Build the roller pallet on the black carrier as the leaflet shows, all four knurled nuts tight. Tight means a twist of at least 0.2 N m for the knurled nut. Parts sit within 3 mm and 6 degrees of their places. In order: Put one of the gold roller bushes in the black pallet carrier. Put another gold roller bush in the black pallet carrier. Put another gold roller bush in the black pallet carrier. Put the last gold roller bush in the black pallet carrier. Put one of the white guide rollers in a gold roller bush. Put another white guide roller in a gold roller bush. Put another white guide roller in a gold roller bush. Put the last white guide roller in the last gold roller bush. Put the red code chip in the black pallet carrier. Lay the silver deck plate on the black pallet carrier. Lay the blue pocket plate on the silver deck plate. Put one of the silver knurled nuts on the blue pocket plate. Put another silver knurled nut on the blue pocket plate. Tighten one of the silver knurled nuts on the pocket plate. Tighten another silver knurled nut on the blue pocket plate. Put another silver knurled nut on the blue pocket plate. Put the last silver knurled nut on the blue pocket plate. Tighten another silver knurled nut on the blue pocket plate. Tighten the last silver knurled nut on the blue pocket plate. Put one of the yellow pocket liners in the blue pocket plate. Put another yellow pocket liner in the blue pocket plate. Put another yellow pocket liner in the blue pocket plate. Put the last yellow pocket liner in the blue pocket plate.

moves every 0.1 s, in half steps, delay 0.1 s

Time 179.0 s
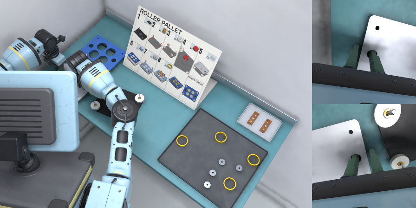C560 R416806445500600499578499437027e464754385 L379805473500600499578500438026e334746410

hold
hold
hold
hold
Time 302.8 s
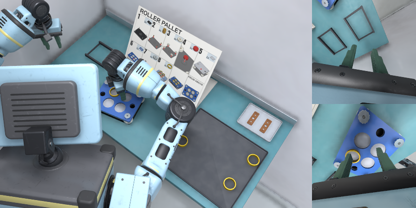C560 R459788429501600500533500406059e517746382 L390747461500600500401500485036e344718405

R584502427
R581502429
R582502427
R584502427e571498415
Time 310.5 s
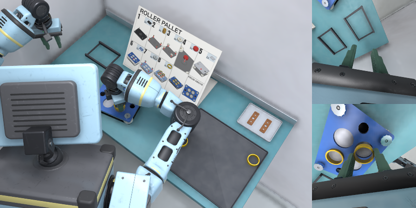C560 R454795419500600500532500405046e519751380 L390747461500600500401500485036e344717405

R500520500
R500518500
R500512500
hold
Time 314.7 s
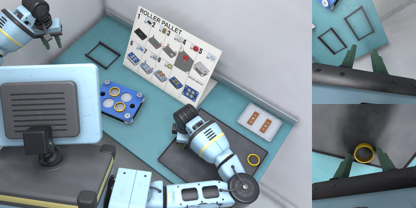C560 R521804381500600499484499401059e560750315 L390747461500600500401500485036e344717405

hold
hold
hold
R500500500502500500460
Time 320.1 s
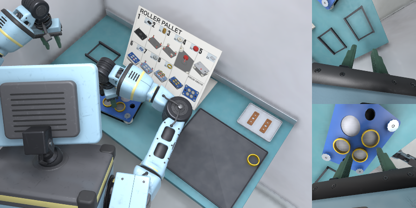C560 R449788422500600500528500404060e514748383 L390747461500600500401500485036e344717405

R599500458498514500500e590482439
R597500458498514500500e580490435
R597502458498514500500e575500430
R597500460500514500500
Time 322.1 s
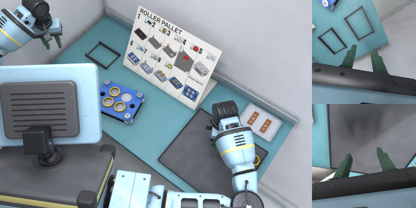C560 R554788375500600500476500403060e559744300 L390747461500600500401500485036e344717405

R597500462500514498500e495504467
R597500462500514500500e496502475
R599500460500514500500e497500481
R588516463500514498500
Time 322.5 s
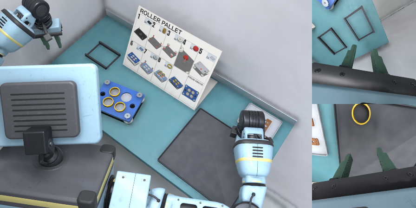C560 R578788365499600500465500406060e558744292 L390747461500600500401500485036e344717405

R571542470500512498500
R547556481500510500500
R521552493
R504536499
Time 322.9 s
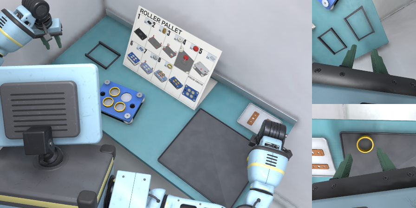C560 R591796359499600500457500410060e558744290 L390747461500600500401500485036e344717405

hold
hold
R500500500
hold
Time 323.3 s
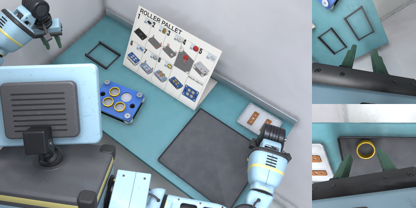C560 R591799359500600500457500410060e558744290 L390747461500600500401500485036e344717405

R498504498
R497512493
R497516492
R499516496
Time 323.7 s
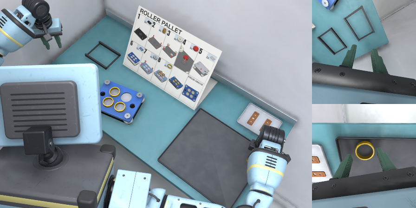C560 R591801358500600500457500410060e558744289 L390747461500600500401500485036e344717405

R500516500
R500514500
R500508500
R500504500
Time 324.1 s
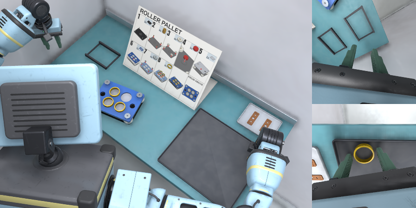C560 R591804358500600500457500410060e557744289 L390747461500600500401500485036e344717405

hold
hold
hold
R500500500500500500460
R500500500500500500460
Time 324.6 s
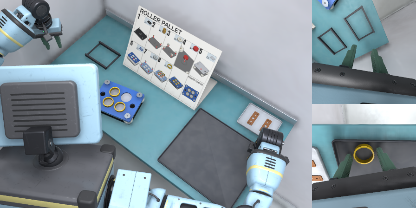C560 R591804358500600500457500410060e557744289 L390747461500600500401500485036e344717405

R500500500500500500460
R500500500500500500490
R500486500500500500490
R500464500500500500490
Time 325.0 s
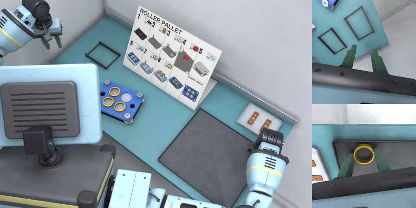C560 R591803358500600500457500410047e557744289 L390747461500600500401500485036e344717405

R491442505500496498500
R474424514500490500500
R450432527498486500500
R423460541498486500500
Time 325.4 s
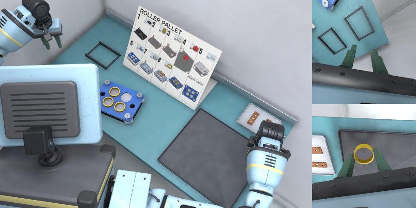C560 R585790361500600500463500407047e558744290 L390747461500600500401500485036e344717405

R408486549500484500500
R403496552500484500500
R403498552500484502500
R403500552500484502500
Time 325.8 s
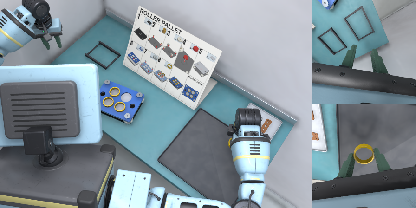C560 R568787371501600500472500404047e559744294 L390747461500600500401500485036e344717405

R403502552500484500500
R403500552500484500500
R401500552500484502500e502506571
R403500552500484502500e497500574 Le498496498
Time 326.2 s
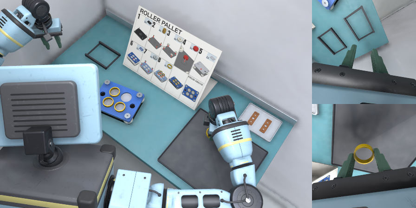C560 R547788383501600500484500401047e560746307 L390747461500600500401500485036e344717405

R403498552500484500500
R406498551500484500500
R404500550500484500500
R403500552500484500500
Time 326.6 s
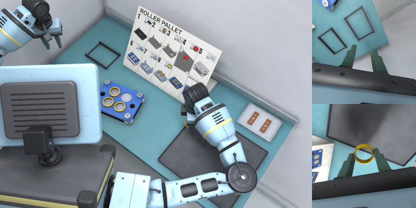C560 R526788395500600500496500400047e558747324 L390747461500600500401500485036e344717405

R403500554500484500500
R405500555500484500500
R405500553502484500500e454496590
R405498553502484500500e451494584
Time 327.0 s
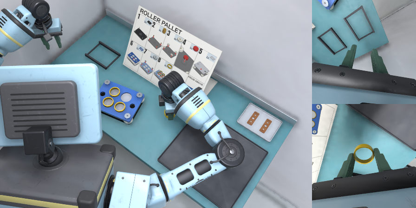C560 R505788407500600499508499400047e552748345 L390747461500600500401500485036e344717405

R405498553500484500500e443496585
R403500552500484500500e435498583
R403500552502484500500e430498579
R403500552502484500500e427496570
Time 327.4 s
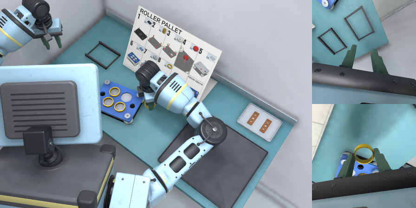C560 R482788420501600500521500402047e536747368 L390747461500600500401500485036e344717405

R405502553500484500500
R408506551500484500500
R425516541502488502500
R451522527
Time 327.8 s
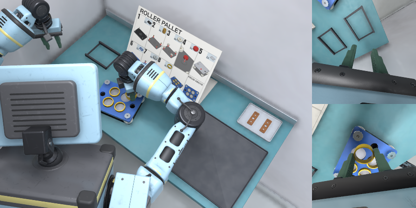C560 R465789430501600499531499405047e522747378 L390747461500600500401500485036e344717405

R478522513
R493512505500500500500
hold
hold
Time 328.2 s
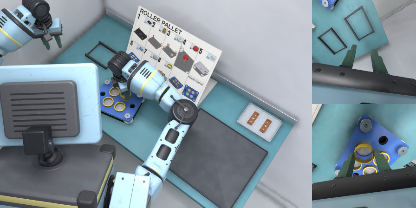C560 R460792433500600500532500405047e516749382 L390747461500600500401500485036e344717405

hold
R500512498
R502524498
R502528500
R500524500
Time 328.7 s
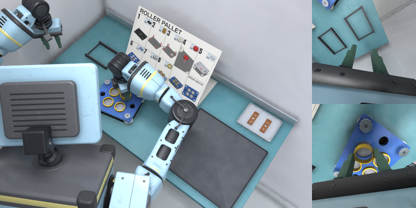C560 R460795432500600500532500405047e517750382 L390747461500600500401500485036e344717405

R500520500
R500516500
R500510500
hold
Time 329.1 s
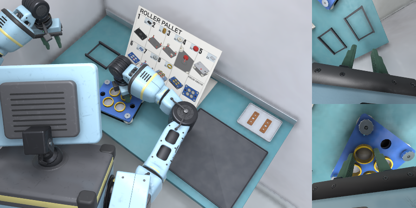C560 R460799432500600500532500405047e517752381 L390747461500600500401500485036e344717405

R500502500
hold
R500502500498500498510
hold
hold
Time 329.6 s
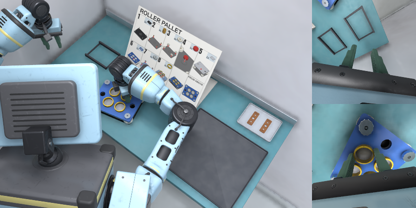C560 R461800432501600499532499405057e516752382 L390747461500600500401500485036e344717405

hold
R500498500
R500480500e502482500
R500454500
R500426500
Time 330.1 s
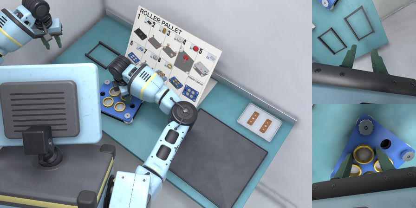C560 R460798432501600499532499405057e516751382 L390747461500600500401500485036e344717405

R500408498
R498398498e494434499
R496400497e492414497
R479410493e482418495
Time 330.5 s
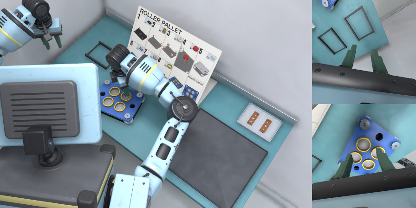C560 R460777432501600500532500405057e515735382 L390747461500600500401500485036e344717405

R462430486500500500500e474440500
R456462485
R462490486
R477504491
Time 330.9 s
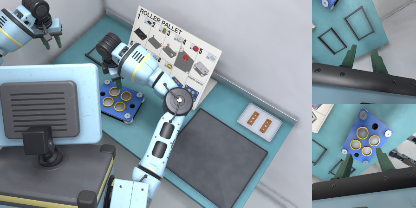C560 R454764430500600500532500405057e510727382 L390747461500600500401500485036e344717405

hold
hold
hold
hold
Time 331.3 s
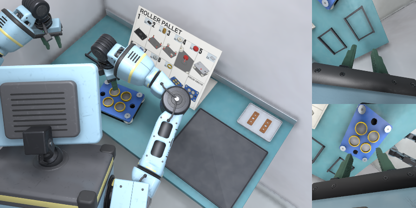C560 R451765429500600500532500405057e509727383 L390747461500600500401500485036e344717405

hold
hold
hold
hold
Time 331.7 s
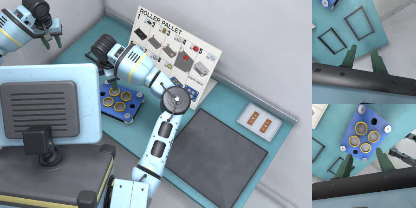C560 R451765429500600500532500405057e509727383 L390747461500600500401500485036e344717405

hold
hold
hold
hold
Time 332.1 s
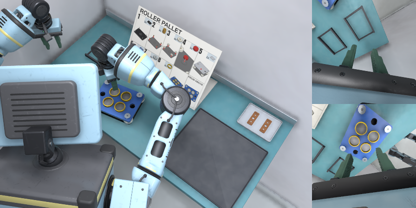C560 R451765429500600500532500405057e509727383 L390747461500600500401500485036e344717405

done
